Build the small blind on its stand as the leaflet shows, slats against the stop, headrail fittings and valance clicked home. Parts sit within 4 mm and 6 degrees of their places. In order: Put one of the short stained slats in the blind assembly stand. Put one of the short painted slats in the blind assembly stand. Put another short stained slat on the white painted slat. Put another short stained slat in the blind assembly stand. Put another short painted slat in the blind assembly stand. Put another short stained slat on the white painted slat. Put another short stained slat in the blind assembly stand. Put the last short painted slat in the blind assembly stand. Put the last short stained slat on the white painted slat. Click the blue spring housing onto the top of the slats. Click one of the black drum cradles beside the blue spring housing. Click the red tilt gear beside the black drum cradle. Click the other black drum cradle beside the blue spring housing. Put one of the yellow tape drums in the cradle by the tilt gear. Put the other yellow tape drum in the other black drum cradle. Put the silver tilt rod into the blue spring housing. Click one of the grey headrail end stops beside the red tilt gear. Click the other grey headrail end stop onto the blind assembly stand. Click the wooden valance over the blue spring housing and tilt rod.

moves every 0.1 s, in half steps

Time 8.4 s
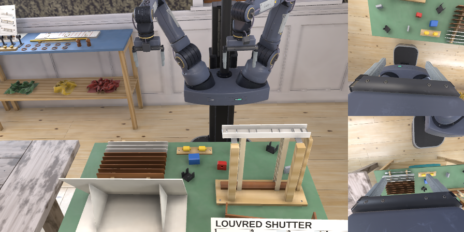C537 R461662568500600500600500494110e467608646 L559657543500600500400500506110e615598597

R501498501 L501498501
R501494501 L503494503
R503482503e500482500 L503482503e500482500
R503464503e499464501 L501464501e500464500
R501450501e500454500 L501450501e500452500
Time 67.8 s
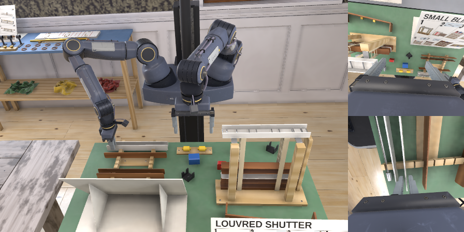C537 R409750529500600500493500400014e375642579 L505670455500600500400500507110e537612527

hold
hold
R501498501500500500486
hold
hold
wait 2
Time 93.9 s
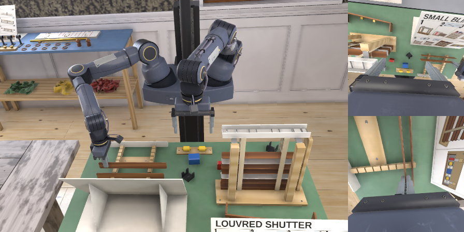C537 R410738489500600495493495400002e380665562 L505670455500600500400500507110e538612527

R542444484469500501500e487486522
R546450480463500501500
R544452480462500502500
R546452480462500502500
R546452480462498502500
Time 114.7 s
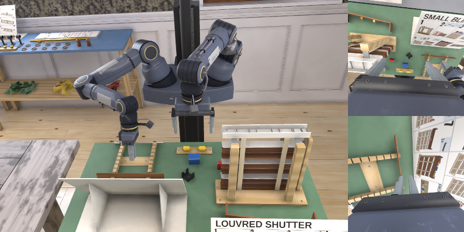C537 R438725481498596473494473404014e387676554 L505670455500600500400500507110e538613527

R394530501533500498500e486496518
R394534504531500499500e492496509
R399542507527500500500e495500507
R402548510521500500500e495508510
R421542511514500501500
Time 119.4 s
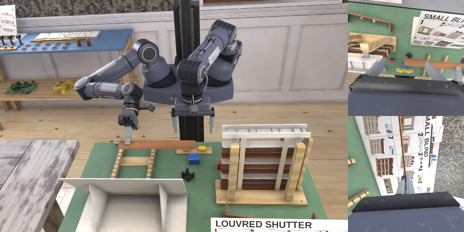C537 R442696472494547412497412453002e382685566 L505670455500600500400500507110e538613527

R554468489462500502500
R556468490462500502500
R559468491462498502500e539552478
R559470491463500504500e542548475
R563474492466500504500e542524463
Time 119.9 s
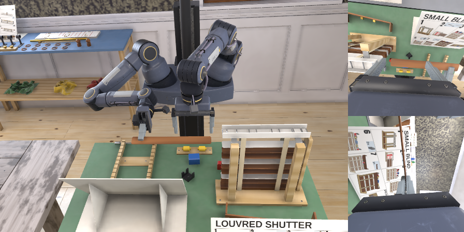C537 R457689468493515401499401485002e392697560 L505670455500600500400500507110e538613527

R570478494470500503500e541504450
R578486494477500502500e543486437
R575492497487500501500e549486438
R562494498493500501500e545492452
R548498500e535490461
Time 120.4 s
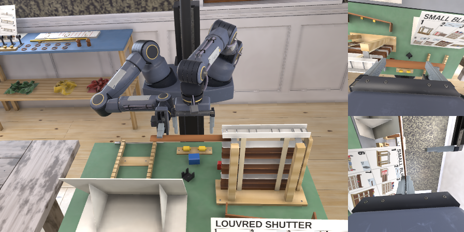C537 R475686467493501400500400499002e403696546 L505670455500600500400500507110e538613527

R528498499497500500500e517480471
R514498501e507478481
hold
hold
hold
hold
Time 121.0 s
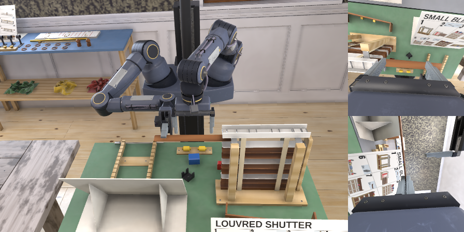C537 R477686467493500400500400500002e405692542 L505670455500600500400500507110e538613527

R514498504
R528498502
R541498501501500499500
R551498500e543486464
R567498500e557474452
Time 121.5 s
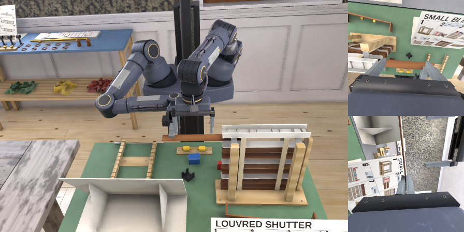C537 R486686466493500400499400500002e412692537 L505670455500600500400500507110e538613527

R581498497
R591500497e583480452
R591498497e586472455
R591498497
R592498498e590476468
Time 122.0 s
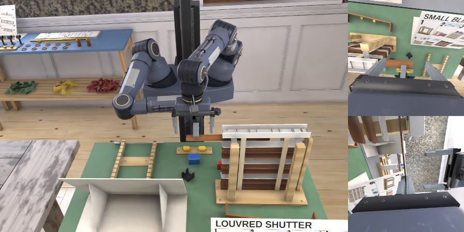C537 R510686464493501400499400499002e433686525 L505670455500600500400500507110e538613527

R589498498e586468474
R589496498
R591498497
R587500498e584474492
R568500498e570468494
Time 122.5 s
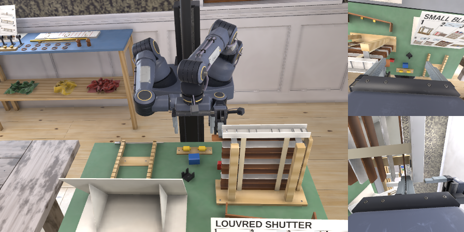C537 R532686463493500400500400500002e457680521 L506670455500600500400500507110e538613527

R551498500e548484500
R538502501e537492502
R528502502e528488502
R517500501e518484500
R508498500e510486499
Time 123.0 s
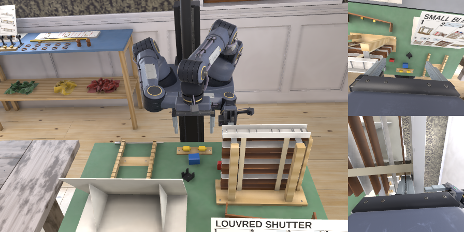C537 R540687463493500400500400500002e467675521 L506670455500600500400500507110e538612527

Re504492499
R503498503
hold
hold
R500498503
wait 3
R501498501500500500511
hold
hold
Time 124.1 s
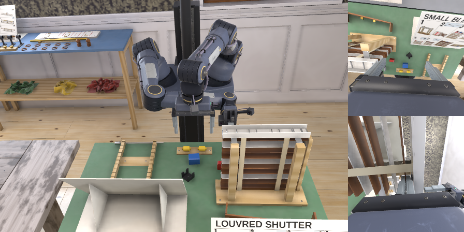C537 R540687463493501400500400499002e467674520 L506670455500600500400500507110e538613527

hold
hold
hold
R500496503
R502496523
R502496547499498501522
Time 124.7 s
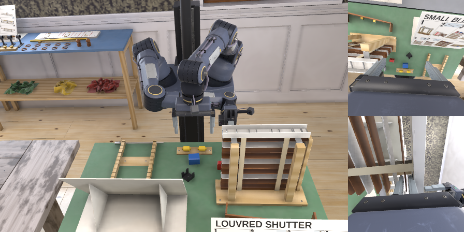C537 R541687465493501400500400499013e468675520 L506670455500600500400500507110e538612527

R486498569504496499500
R458508573512498495500 L498500504499502501462
R427514562520496493500 L498514513
R404516546527494492500 L499532525500500500500
R390518536532494490500e378522507 L500554543500498500500
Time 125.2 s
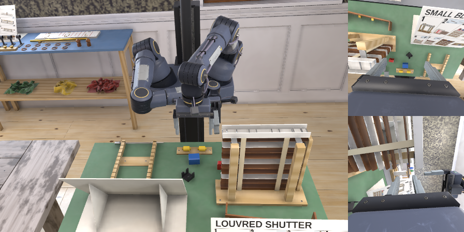C537 R525690480499517401495402483034e454676520 L506675458500600500400500507097e539610528

R389520535532494490500 L500570557500496500500
R393524536532494490500 L501578564
R393526539532492490500 L501582564500498500500
R393530542532492490500e369522555 L501584564500498500500
R397532544532494490500 L501584564500498500500
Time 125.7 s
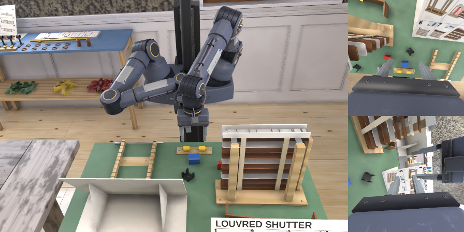C537 R498697490508543410489411456034e421681528 L506697474500600500400500505072e543603533

R398538548532494490500 L502584565500498500500
R402540547532492490500e373510598 L502582562500498500500
R405542550532492490500e379508614 L501582564500498500500
R406546551532492490500e389498628 L501584564500498500500
R406548554532492490500e397486643 L502584565500498500500
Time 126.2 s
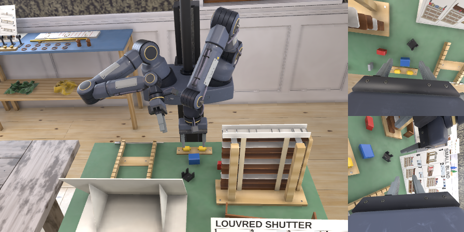C537 R472708503519565427485428432034e389684555 L506719490500600500400500503072e541603533

R408548553532492490500e409476651 L502584565500498500500
R408546553532492490500e429466652 L502582562500496500500
R406546554532492490500 L504582561
R406544554532492490500 L501566550
R411544553532492490500e475438619 L501544534
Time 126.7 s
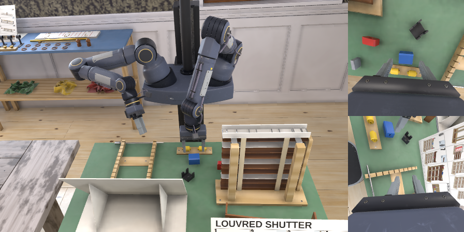C537 R448720517530581449486451414034e371672593 L506739504500600500400500501072e532610530

R409544554532494490500e488448604 L502522520
R412544555529492490500e498458585 L504510510
R409544557532492490500e502470571
R408544556532492490500e506488551
R410542556532492490500e506502537
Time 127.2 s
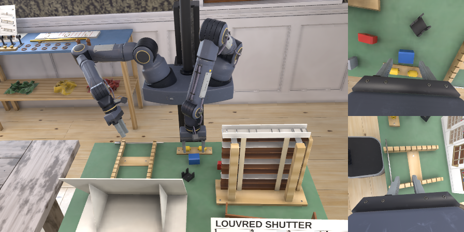C537 R424732531540588475488478403034e371663615 L506741506500600500400500501072e530612530

R410542556532490490500
R416538553529492490500
R427536547526492493500
R453530531517494495500
R476526516510496499500
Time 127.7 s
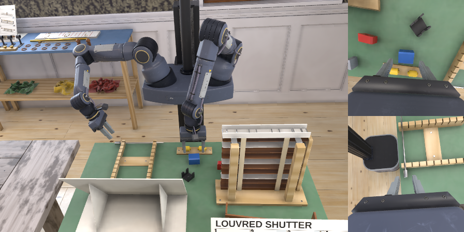C537 R406741542547588496493499400034e372665619 L506741506500600500400500501072e530611529

R496518504
R500508503
R501502501
R501500501
hold
hold
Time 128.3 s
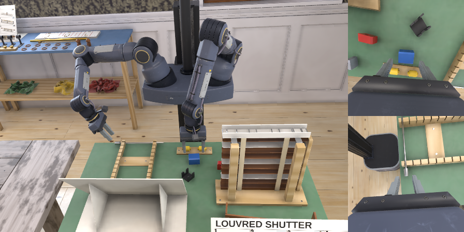C537 R405743542547588497493500400034e371666618 L506741506500600500400500501072e530611529

L501516501500498500500
L500534500
L500542500
L501542501
L501536501
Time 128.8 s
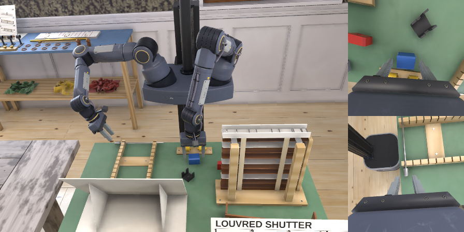C537 R405743542547588497493500400034e371666618 L506750506500600500400500500072e527618527

L500532503
L500518503
L501506501
hold
L501498501499500501460
L501498501499500501460
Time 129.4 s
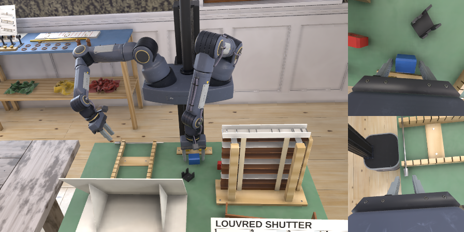C537 R406743542547588497493500400034e371666618 L506754506500600500400500500072e525621525

L501498501500500500460
hold
L501498501501500501460
L501500501500500500490
L501500501500500500490
